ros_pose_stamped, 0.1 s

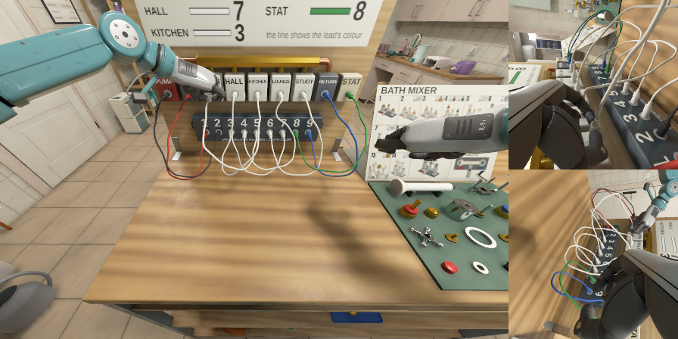R 476 -291 213, 63 -23 -74, 35 94 0, 12, tips 18 28 107, 17 66 108, 6 43 74. L 706 126 238, 67 -8 -74, 3 100 -8, 2, tips 17 -34 106, 21 -58 108, 6 -46 62. Base. Head 0 41. Camera 198 0 412, 75 0 -66, 0 -100 0
right_pose: {position: {x: 0.4759, y: -0.2907, z: 0.2128}, orientation: {x: 0.164, y: 0.918, z: -0.062, w: 0.356}}
right_gripper: {position: 0.0121}
right_thumb: {thumb_x: 0.0179, thumb_y: 0.0277, thumb_z: 0.1068}
right_index: {index_x: 0.0174, index_y: 0.0660, index_z: 0.1080}
right_middle: {middle_x: 0.0063, middle_y: 0.0434, middle_z: 0.0741}
left_pose: {position: {x: 0.7056, y: 0.1263, z: 0.2383}, orientation: {x: -0.002, y: 0.933, z: -0.043, w: 0.358}}
left_gripper: {position: 0.0025}
left_thumb: {thumb_x: 0.0167, thumb_y: -0.0345, thumb_z: 0.1060}
left_index: {index_x: 0.0206, index_y: -0.0582, index_z: 0.1084}
left_middle: {middle_x: 0.0064, middle_y: -0.0458, middle_z: 0.0621}
base: {forward: 0.0000, left: 0.0000, turn_left: 0.000}
head: {pan: 0.001, tilt: 0.722}

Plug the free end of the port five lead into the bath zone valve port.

right_thumb: {thumb_x: 0.0179, thumb_y: 0.0276, thumb_z: 0.1068}
right_index: {index_x: 0.0174, index_y: 0.0659, index_z: 0.1079}
right_middle: {middle_x: 0.0063, middle_y: 0.0435, middle_z: 0.0743}
left_pose: {position: {x: 0.7072, y: 0.1262, z: 0.2394}, orientation: {x: 0.003, y: 0.931, z: -0.044, w: 0.362}}
left_gripper: {position: 0.0000}
left_thumb: {thumb_x: 0.0186, thumb_y: -0.0439, thumb_z: 0.1014}
left_index: {index_x: 0.0208, index_y: -0.0484, index_z: 0.1022}
left_middle: {middle_x: 0.0065, middle_y: -0.0458, middle_z: 0.0624}
